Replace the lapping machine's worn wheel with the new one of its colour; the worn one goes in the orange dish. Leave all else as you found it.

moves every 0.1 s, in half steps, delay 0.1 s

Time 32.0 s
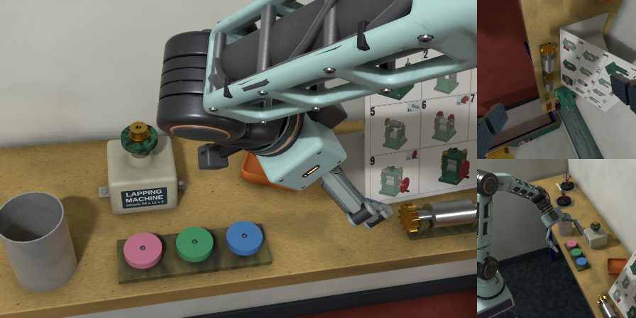C545 R541602357561566544459479589138e547502277

hold
B505501500
B516504500
B527506500
B529506500
B519504500
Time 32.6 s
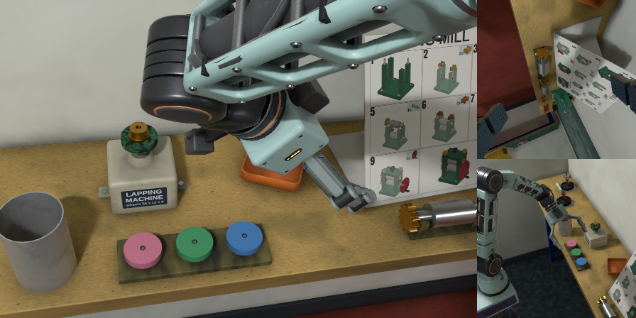C545 R535602365561566544458479589138e542502285

hold
hold
hold
hold
hold
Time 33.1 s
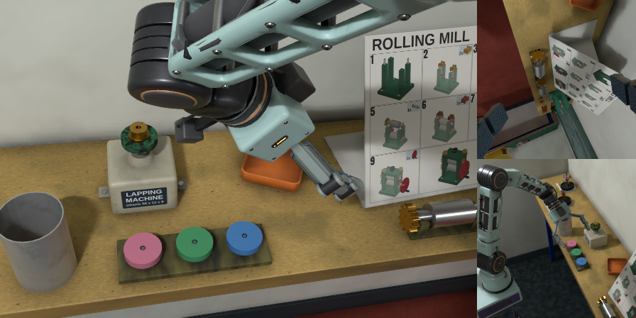C545 R534602366561566544459479589138e541502286

hold
R492500504506510508460
R480502512516522520460
R466504520528540536460
R454504526536558548460
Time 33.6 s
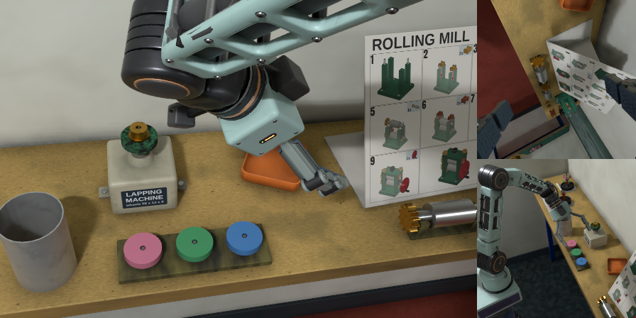C545 R530602368558570542479463591114e540503288

R448506530538568552460
R444508532538572554469
R444506532538576554500
R444506532536578552500
R444508532534580548500
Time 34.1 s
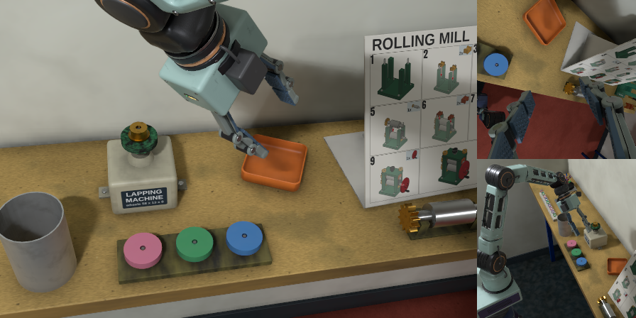C545 R516604376548581533552443563068e535506293

R444508532532584548500
R444508532528586546500
R446508532524586544500
R444508532522590542500
R444510532520590538500
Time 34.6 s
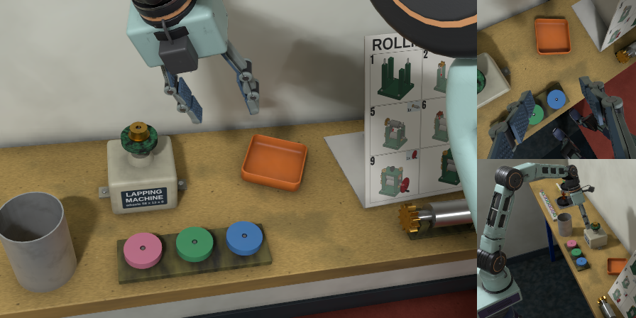C545 R501606385534591523594469484068e527513300

R446510532518590536500
R446510532514592536500
R446512530512594534500
R444514532508596532500
R444516530504596528500
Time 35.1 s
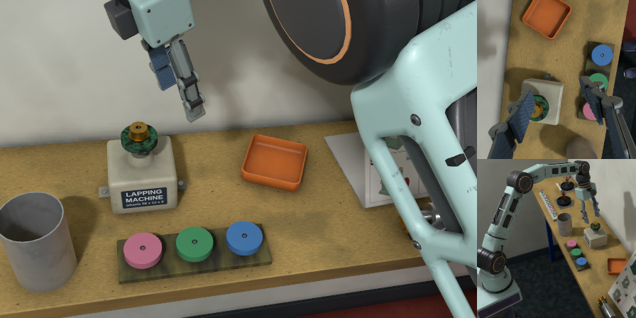C545 R486609393519597513549502413068e519523310

R446516530502596526500
R452518528500588522500
R458520524498580520500
R468522520496566516500
R476520512496550510500
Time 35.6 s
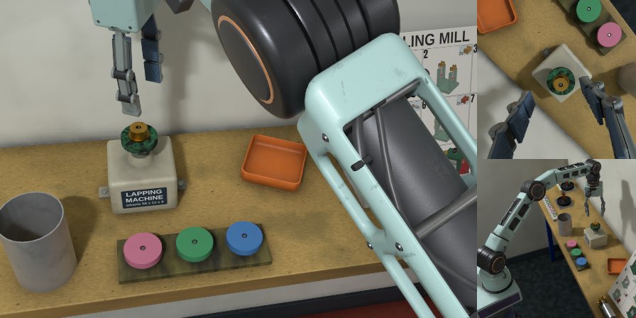C545 R472615401503600502462503408068e514542324

R486514506498534506500
R494510504498520504500
R500504502500510504500
hold
hold
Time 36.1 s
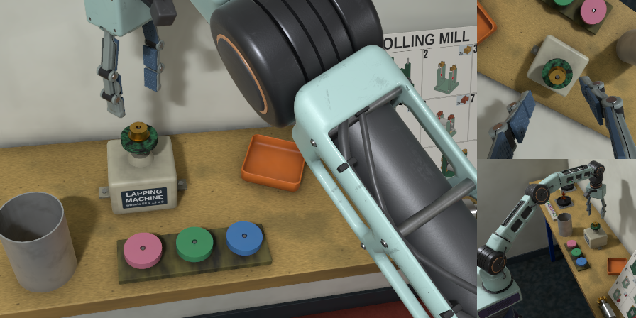C545 R470617403500600500445500416068e514545326

hold
R502512498500500500474
R502526496
R502538496
R502544496
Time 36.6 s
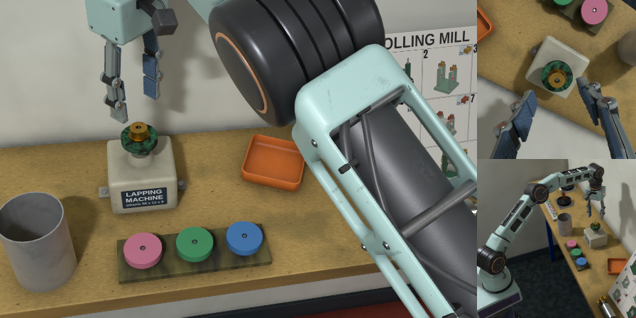C545 R471622402500600500445500416048e513544325

R502544496
R500540498
R500530498
R500518500
R500508500
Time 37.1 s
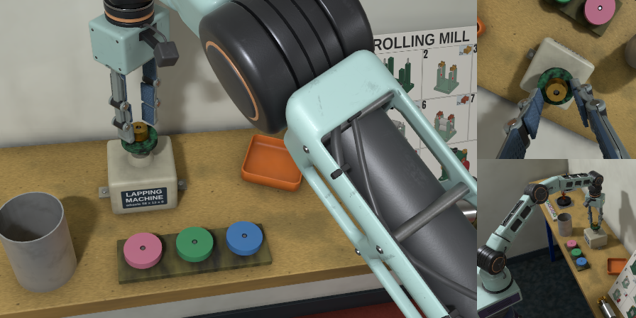C545 R471631401500600500445500416042e512545325

hold
hold
R500500500500500500473
hold
hold
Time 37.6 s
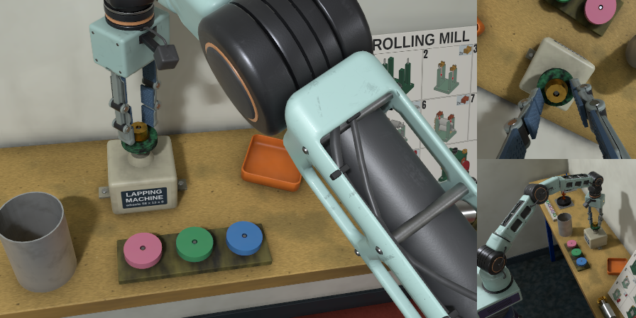C545 R471632401500600500445500416039e512545325

hold
hold
hold
hold
hold
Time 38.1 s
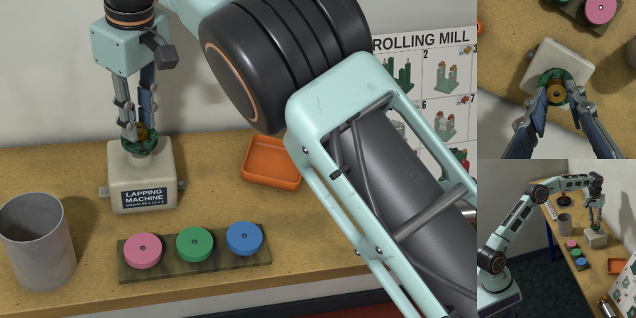C545 R471632401500600500445500416027e512546325

hold
hold
R500500500500454498500
R500500500500408498500
R502500500500392500500
R502500500500390500500
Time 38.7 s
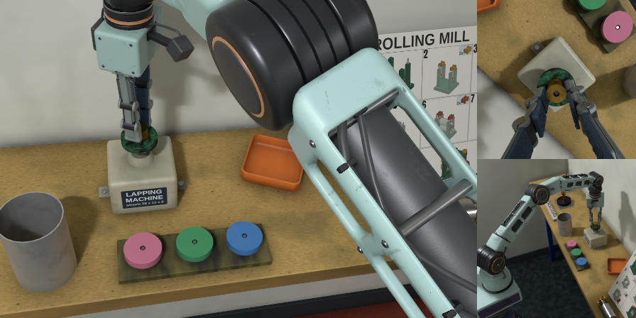C545 R471632401500600500497500400027e514545326

R500500500500392500500
R500500498500390500500
R500500498500390500500
R500500498500390500500
R500500498500390500500
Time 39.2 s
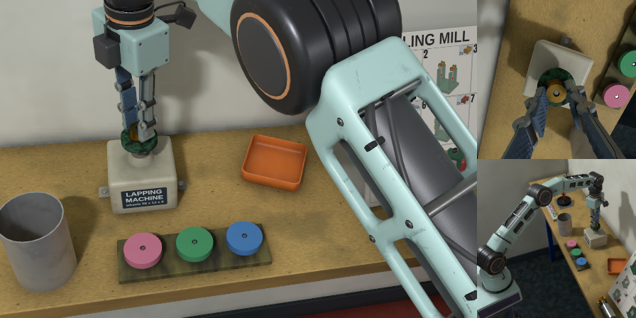C545 R471632401500600500585500447027e518544329

R500500498500392500500
R500500498500392500500
R500500498500392500500
R500500498500390500500
R500500498500390500500
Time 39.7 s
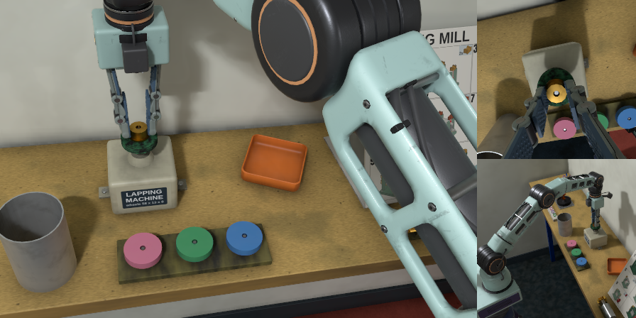C545 R471632401500600500589500545027e522544332

R500500498500390500500
R500500498500392500500
R500502498500392500500
R500502498500390500500
R500502498500390500500
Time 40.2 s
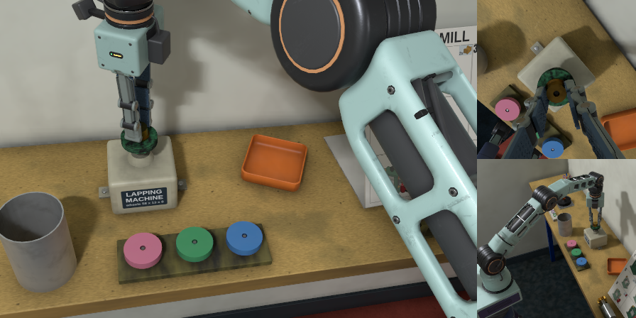C545 R471631402500600500506500600027e525545335

R500502498500390500500
R500502498500392500500
R500502496500390500500
R500502496500390500500
R500502496500392500500
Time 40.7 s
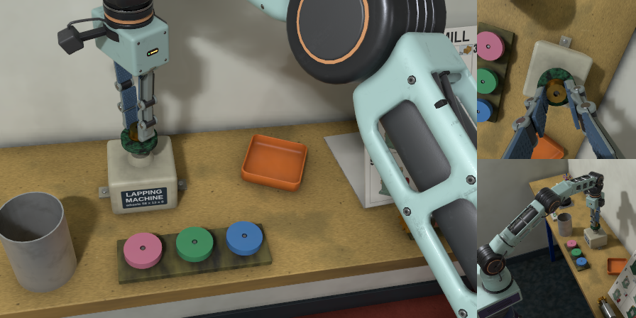C545 R471631402500600500417500556027e529546337

R500502496500392500500
R500502496500398500500
R500502496500426500500
R500502496498460500510
R500502496498484500500
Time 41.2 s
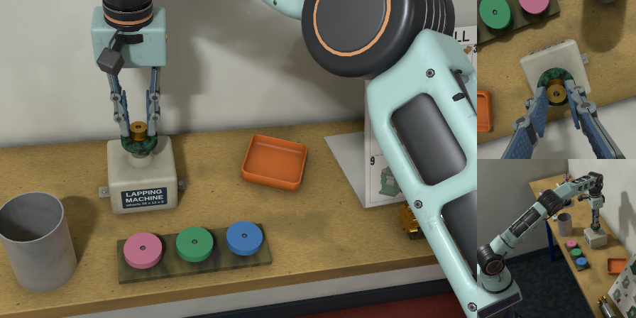C545 R471631402500600501401500485027e531547339

hold
hold
hold
hold
hold
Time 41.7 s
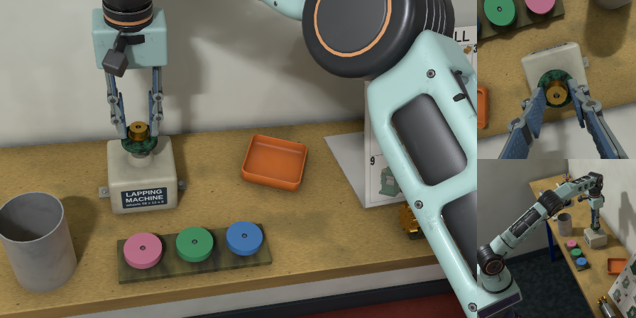C545 R471631401500600500402500480037e531547339

hold
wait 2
R500500500500546500500
R500500502500592500500
R500498502500608500500
R500498502500608500500
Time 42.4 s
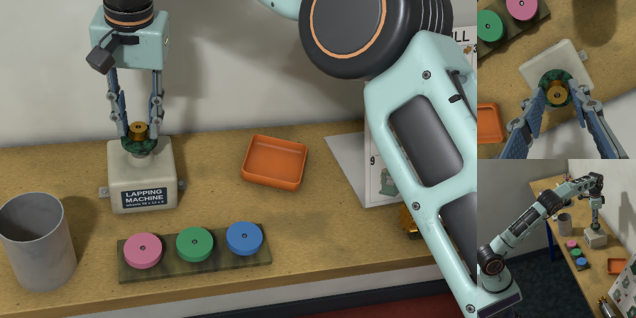C545 R471632401500600500403500525037e529546338

R500498502502608500500
R500500500502608500500
R500500500500610500500
R500500500498608500500
R500500500500608500500
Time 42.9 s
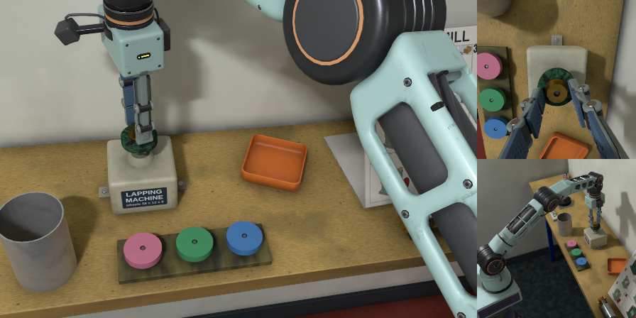C545 R471631401500600500463500593037e527545335

R500500500500608500500
R500500500500610500500
R500500500500610500500
R500500500500608500500
R500500500500610500500
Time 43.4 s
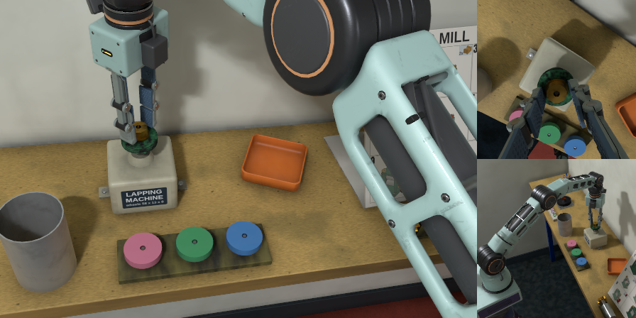C545 R471631401500600500569500573037e522544332

R500500500500608500500
R500500500500608500500
R500500500500610500500
R500500500500610502500
R500500500500610502500
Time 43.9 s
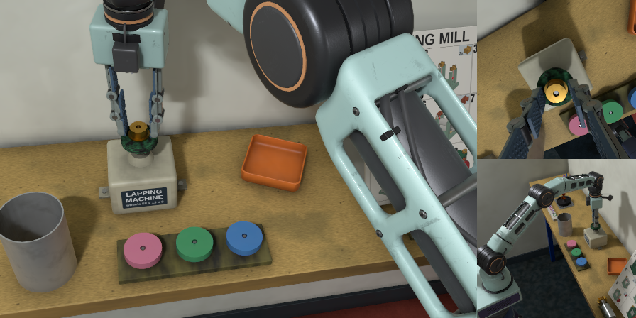C545 R471631401500600500599500488037e519544330

R500500500500608500500
R500502500500608500500
R500500500500608500500
R502498500500610500500
R500500500500610500500
